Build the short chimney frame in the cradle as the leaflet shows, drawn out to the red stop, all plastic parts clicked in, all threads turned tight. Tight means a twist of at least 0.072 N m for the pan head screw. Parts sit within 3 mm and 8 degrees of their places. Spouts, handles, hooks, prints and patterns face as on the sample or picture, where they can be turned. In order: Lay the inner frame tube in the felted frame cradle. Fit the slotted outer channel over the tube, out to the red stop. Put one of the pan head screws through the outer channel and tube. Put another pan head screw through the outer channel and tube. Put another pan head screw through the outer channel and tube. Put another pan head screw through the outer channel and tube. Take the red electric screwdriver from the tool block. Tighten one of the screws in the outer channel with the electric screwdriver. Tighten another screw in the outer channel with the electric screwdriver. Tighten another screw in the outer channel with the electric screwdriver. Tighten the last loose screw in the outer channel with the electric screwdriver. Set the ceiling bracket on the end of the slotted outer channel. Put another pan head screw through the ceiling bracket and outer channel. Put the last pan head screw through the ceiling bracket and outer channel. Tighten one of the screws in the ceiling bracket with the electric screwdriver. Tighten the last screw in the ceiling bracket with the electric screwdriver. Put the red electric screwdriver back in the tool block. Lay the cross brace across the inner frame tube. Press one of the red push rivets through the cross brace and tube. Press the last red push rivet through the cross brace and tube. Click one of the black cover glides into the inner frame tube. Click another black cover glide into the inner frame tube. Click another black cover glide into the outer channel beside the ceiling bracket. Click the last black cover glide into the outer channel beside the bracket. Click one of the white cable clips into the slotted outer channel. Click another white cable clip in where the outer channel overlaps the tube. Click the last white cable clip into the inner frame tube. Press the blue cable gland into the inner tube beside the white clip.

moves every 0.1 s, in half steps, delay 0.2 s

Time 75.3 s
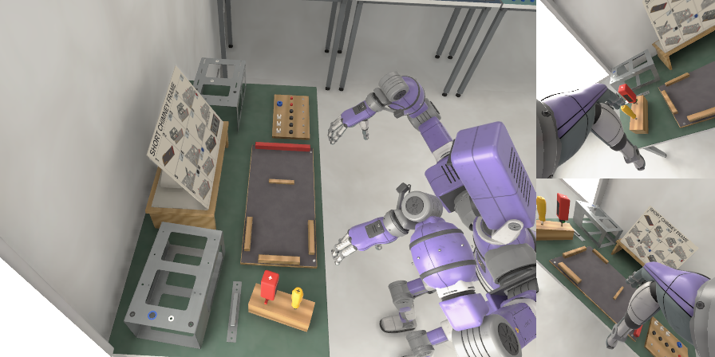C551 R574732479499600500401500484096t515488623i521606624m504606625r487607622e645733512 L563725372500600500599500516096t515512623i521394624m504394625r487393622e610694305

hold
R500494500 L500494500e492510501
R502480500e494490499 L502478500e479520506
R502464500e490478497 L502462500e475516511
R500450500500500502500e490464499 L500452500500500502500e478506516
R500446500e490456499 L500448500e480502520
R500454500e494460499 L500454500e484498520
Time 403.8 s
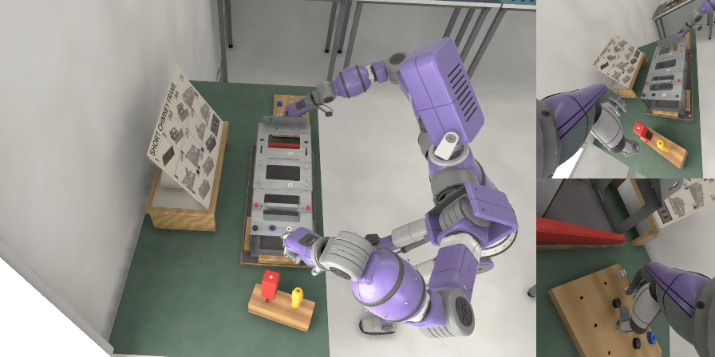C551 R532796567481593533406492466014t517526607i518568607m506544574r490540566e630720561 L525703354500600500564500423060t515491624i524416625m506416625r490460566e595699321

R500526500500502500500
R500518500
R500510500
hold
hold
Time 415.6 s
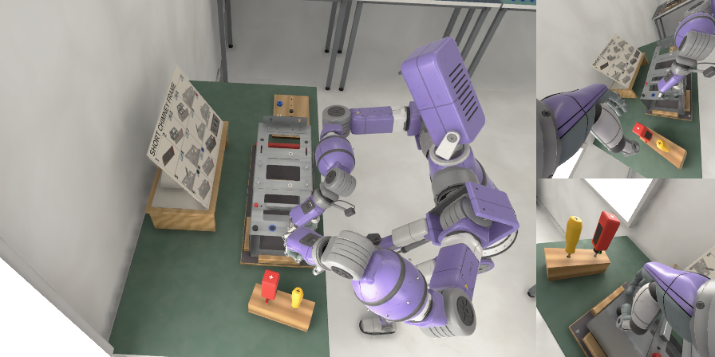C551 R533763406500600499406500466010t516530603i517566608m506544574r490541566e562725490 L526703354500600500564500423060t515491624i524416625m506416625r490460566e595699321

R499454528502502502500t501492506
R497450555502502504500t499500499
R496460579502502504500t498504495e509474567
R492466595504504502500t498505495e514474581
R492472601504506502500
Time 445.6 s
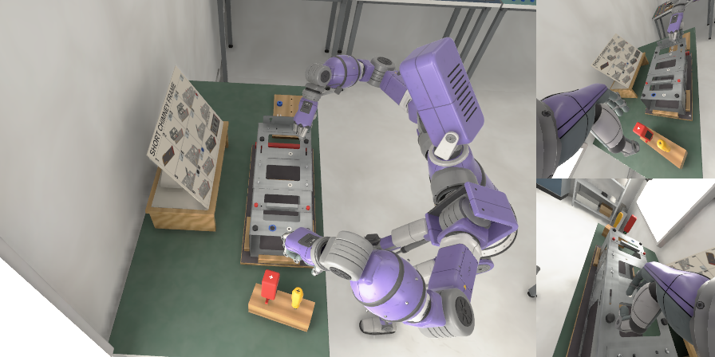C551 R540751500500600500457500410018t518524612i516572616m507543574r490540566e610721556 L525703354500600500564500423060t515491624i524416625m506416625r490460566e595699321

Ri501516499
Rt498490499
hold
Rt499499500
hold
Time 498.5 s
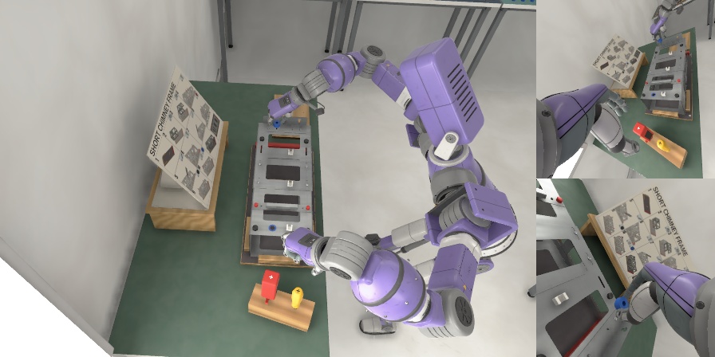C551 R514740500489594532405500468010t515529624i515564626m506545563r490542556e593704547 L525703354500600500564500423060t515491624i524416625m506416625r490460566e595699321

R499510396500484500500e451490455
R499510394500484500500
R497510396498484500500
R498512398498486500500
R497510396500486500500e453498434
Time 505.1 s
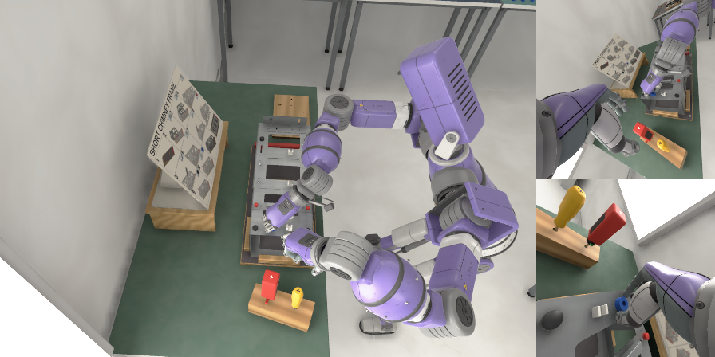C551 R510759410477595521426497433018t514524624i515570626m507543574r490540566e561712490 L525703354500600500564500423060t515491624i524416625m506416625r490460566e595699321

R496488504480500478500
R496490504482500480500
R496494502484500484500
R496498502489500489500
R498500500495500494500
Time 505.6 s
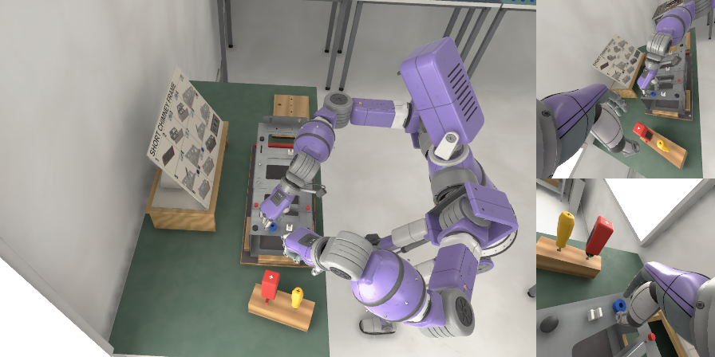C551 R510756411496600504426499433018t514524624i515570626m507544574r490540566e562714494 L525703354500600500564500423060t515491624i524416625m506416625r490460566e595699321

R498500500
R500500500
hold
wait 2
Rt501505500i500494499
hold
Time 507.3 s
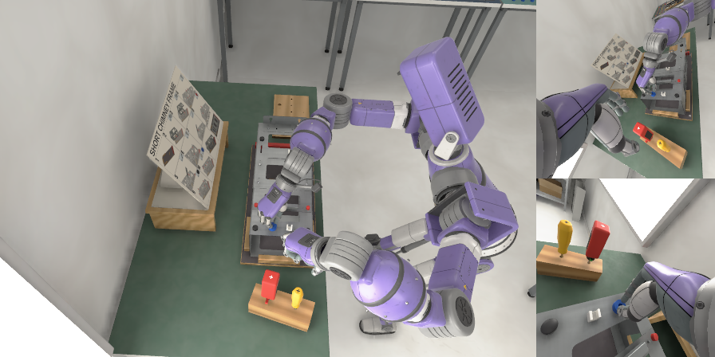C551 R510756411500600500426500433000t515536624i516555626m507544574r490540566e562715494 L525703354500600500564500423060t515491624i524416625m506416625r490460566e595699321

Rt500504500
Rt499504500
Rt500504500
Rt500504498i501494498m500500499
Rt501505498m500500497r500500498
Rt500504498r500500497
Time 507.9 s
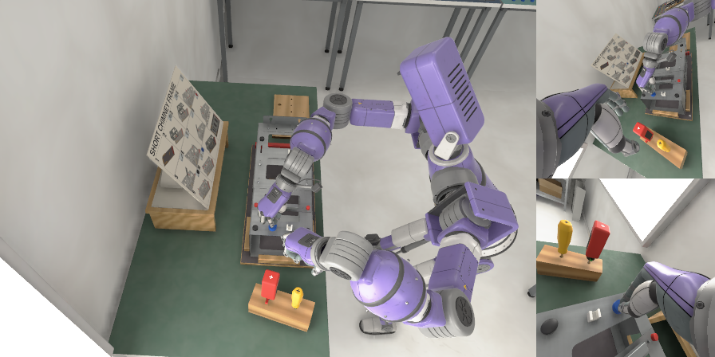C551 R510756411500600500426500433000t515540625i517552626m507544574r490540566e562715494 L525703354500600500564500423060t515491624i524416625m506416625r490460566e595699321

Rm500500497
R500504500m500500497r500500497
R500512500m500500497r500501498
R500516500
R500520500t501507498i501493498
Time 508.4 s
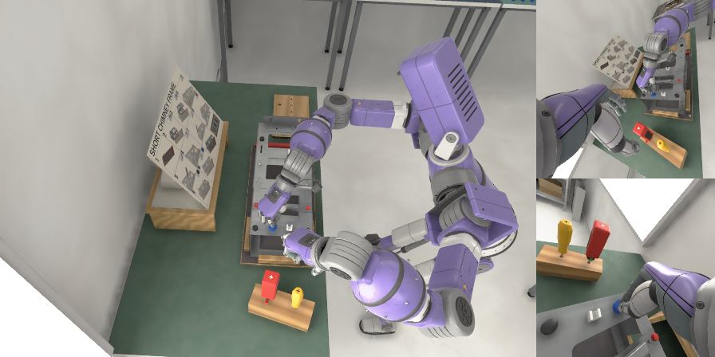C551 R510757410500600500426500433000t515540624i517551625m507544569r490541561e562715494 L525703354500600500564500423060t515491624i524416625m506416625r490460566e595699321

R500528500t501512496i501488495m500500499r500500499
R500534502t501515495i502485494m500500497r500501497
R500536502
R498536502t502515495m500500497r500501497
Rm500501497r500501498
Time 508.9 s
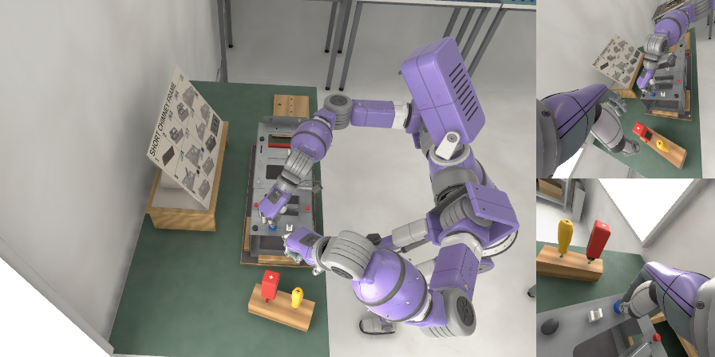C551 R510757410499600499426499433000t514541624i519550625m507544566r490542559e562716494 L526703354500600500564500423060t515491624i524416625m506416625r490460566e595699321

Rt502513496i499488495
Rt502512496
Ri501488495
Rt503514495i503486494
R498516502t503510496i502490496m500500501
R498484502t501494500i499508501m500499505r500498504
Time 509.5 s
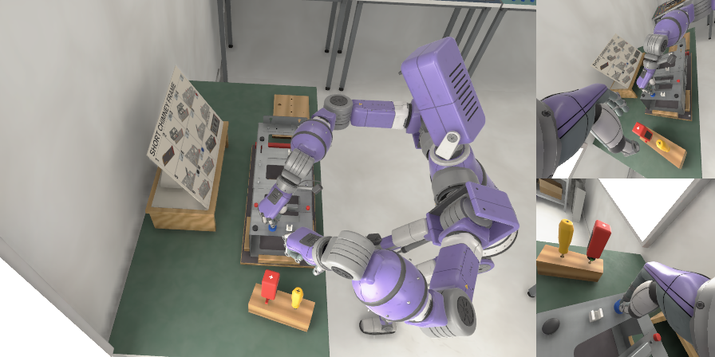C551 R510757410499600499426499433000t514541624i518550625m507545563r490543557e562716494 L526703354500600500564500423060t515491624i524416625m506416625r490460566e595699321

R498450500t501475501i498527501m500500506r500499505e500466500
R500422500t501469501i498533500m500498508r500497507
R502420500m500500506r500499506
R500418500m500500505
R500430500
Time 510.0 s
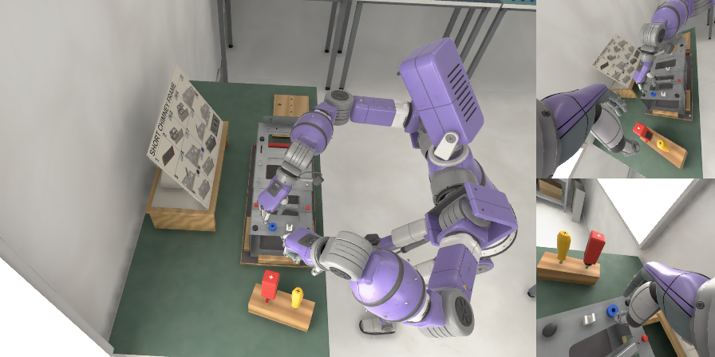C551 R510743411500600500426500433033t515513625i516580626m507543572r490540564e561708493 L525703354500600500564500423060t515491624i524416625m506416625r490460566e595699321

R500446500r500500501
R500470500
R500488500
hold
hold
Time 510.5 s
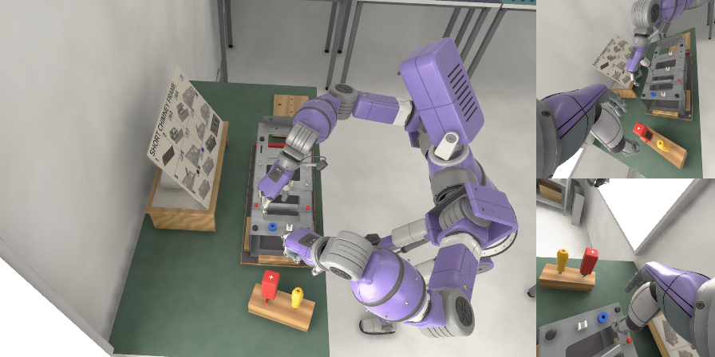C551 R510731411500600500426500433040t515509625i515584625m507544574r490540566e562702491 L525703354500600500564500423060t515491624i524416625m506416625r490460566e595699321

hold
hold
hold
hold
hold
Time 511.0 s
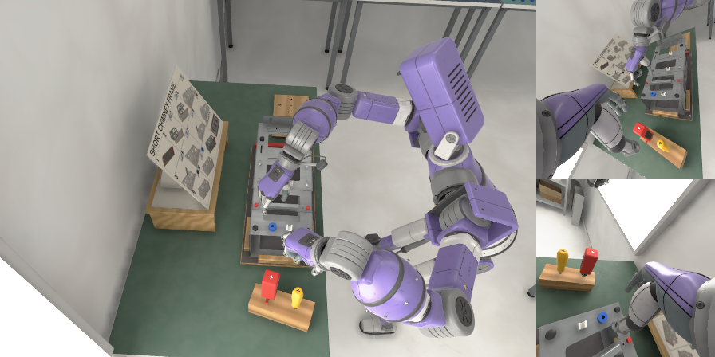C551 R510731411500600500426500433040t515509625i515584625m507544574r490540566e562702491 L525703354500600500564500423060t515491624i524416625m506416625r490460566e595699321

hold
hold
hold
hold
hold
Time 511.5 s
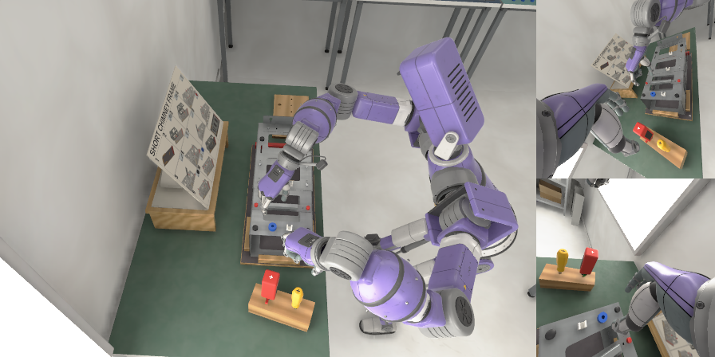C551 R510731411500600500426500433040t515509625i515584625m507544574r490540566e562702491 L525703354500600500564500423060t515491624i524416625m506416625r490460566e595699321

done
